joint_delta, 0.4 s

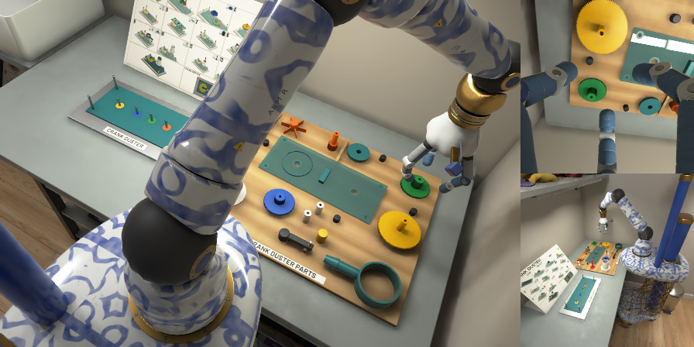R joints 8 41 -37 89 26 60 -122, 485 -276 201, -2 0 -100, 34 94 0, 58, tips 0 -40 147, 31 18 147, -31 18 147. Torso joints 593. Base. Camera -103 -179 785, 56 24 -79, 48 -87 7

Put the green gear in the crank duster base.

R535654535303541530612486t500507499i495498499m505497499 B500500500
